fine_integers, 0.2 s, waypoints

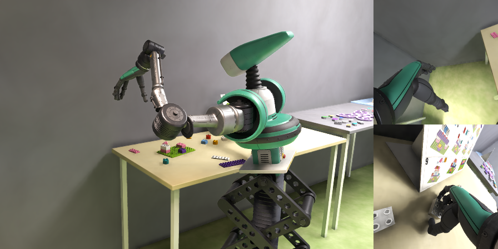R 298 -744 752, 0 0 -100, -8 -100 0, 37, tips 15 11 113, 15 83 114, 6 43 74, -10 40 66, -22 39 60. L 489 263 1164, 0 0 -100, -100 0 0, 96, tips 15 12 123, 21 -106 124, 4 -106 125, -13 -107 122, -28 -104 102. Base. Camera -289 1503 1428, 39 -89 -25, -91 -40 2
29814,-74429,75236,31365,-1198,41,3721,1519,1084,11265,1523,8273,11381,621,4338,7386,-954,4022,6584,-2150,3908,5984,48855,26260,116427,-22192,22226,57,9600,1509,1202,12308,2106,-10567,12423,400,-10622,12529,-1251,-10689,12155,-2811,-10440,10220,0,0,0

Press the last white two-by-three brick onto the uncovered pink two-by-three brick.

29825,-74420,75136,31366,-1203,50,3184,1619,1584,10665,1623,7773,10781,622,4339,7396,-957,4014,6579,-2140,3898,5898,48859,26265,116403,-22209,22231,12,9600,1509,1202,12308,2106,-10567,12423,400,-10622,12529,-1251,-10689,12155,-2811,-10440,10220,-23,-48,-2
